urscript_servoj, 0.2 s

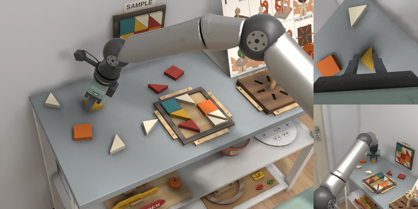R joints -18 59 25 65 -23 38 -3, 669 400 24, 26 27 -93, 72 -69 0, 36. Torso joints 461. Camera -87 681 823, 58 -40 -70, -50 -86 8
servoj([-0.3160, 1.0285, 0.4286, 1.1388, -0.3946, 0.6680, -0.0577])
rq_move(171)
set_torso([0.461])

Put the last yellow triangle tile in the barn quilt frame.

servoj([-0.3145, 1.0271, 0.4293, 1.1428, -0.3946, 0.6624, -0.0574])
rq_move(187)
